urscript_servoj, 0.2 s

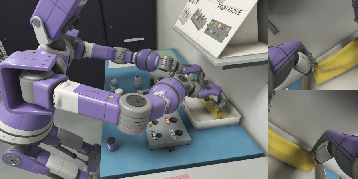R joints 108 28 -91 79 -164 53 -99, 737 -91 73, 45 0 -89, 89 0 45, 0, tips 14 47 121, 17 58 125, 3 54 124, -13 52 121. L joints 94 26 -68 79 11 -55 63, 738 93 74, 44 0 -90, -90 1 -44, 0, tips 13 -42 122, 22 -51 126, 5 -53 124, -12 -47 122. Torso joints 357. Base. Camera 344 -743 597, 5 85 -52, 99 -11 -8
servoj([1.8909, 0.4829, -1.5932, 1.3801, -2.8637, 0.9165, -1.7215]) # right
rq_move(255) # right
set_thumb([0.014, 0.047, 0.121]) # right
set_index([0.017, 0.058, 0.125]) # right
set_middle([0.003, 0.054, 0.124]) # right
set_ring([-0.013, 0.052, 0.121]) # right
servoj([1.6432, 0.4467, -1.1795, 1.3771, 0.1892, -0.9638, 1.1003]) # left
rq_move(255) # left
set_thumb([0.013, -0.042, 0.122]) # left
set_index([0.022, -0.051, 0.126]) # left
set_middle([0.005, -0.053, 0.124]) # left
set_ring([-0.012, -0.047, 0.122]) # left
set_torso([0.357])
set_base([0.000, 0.000, 0.0000])

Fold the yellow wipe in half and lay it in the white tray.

servoj([1.9163, 0.5015, -1.6672, 1.4350, -2.8617, 0.9354, -1.6504]) # right
set_thumb([0.020, 0.071, 0.106]) # right
set_index([0.019, 0.038, 0.116]) # right
set_middle([0.005, 0.047, 0.120]) # right
set_ring([-0.013, 0.051, 0.121]) # right
servoj([1.6134, 0.4685, -1.1832, 1.4334, 0.1768, -0.9958, 1.1218]) # left
set_thumb([0.020, -0.072, 0.107]) # left
set_index([0.018, -0.025, 0.113]) # left
set_middle([0.005, -0.045, 0.120]) # left
